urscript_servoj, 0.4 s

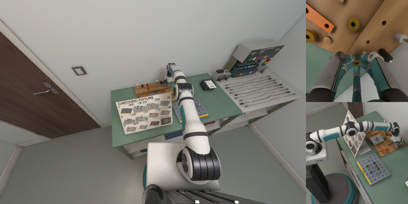R joints -2 80 31 0 60 6, 847 25 52, 16 0 -99, 99 -7 16, 13, tips 0 -15 145, 15 -5 145, 8 12 145, -9 11 145, -14 -5 144. Torso joints 774. Base. Camera 18 187 860, 59 0 -81, 0 -100 0
servoj([-0.0310, 1.3984, 0.5426, -0.0006, 1.0406, 0.0990])
rq_move(233)
set_thumb([0.000, -0.015, 0.145])
set_index([0.015, -0.005, 0.145])
set_middle([0.008, 0.012, 0.145])
set_ring([-0.009, 0.011, 0.145])
set_little([-0.014, -0.005, 0.144])
set_torso([0.774])
set_base([0.000, 0.000, 0.0000])

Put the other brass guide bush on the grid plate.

servoj([-0.0031, 1.1784, 0.8867, 0.0140, 0.9264, 0.0394])
rq_move(237)
set_thumb([0.000, 0.008, 0.129])
set_index([-0.014, 0.005, 0.122])
set_middle([-0.010, -0.014, 0.121])
set_ring([0.010, -0.013, 0.122])
set_little([0.014, 0.005, 0.122])
